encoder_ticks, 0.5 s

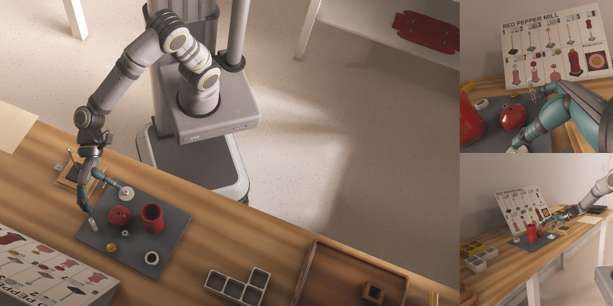R joints 68 17 -1 114 88 48 -54, 384 -353 56, 71 41 -57, 50 -87 0, 81, tips 13 -10 103, 20 90 104, 6 88 105. Torso joints 387. Base. Camera 918 -269 1265, -42 21 -88, 29 95 8
2823,2239,2040,3342,3051,2592,1430,81,13,-10,103,20,90,104,6,88,105,387,0,0,2048

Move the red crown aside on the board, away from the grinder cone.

2794,2259,2065,3357,3116,2548,1379,64,13,1,104,20,77,105,6,77,105,387,0,0,2048
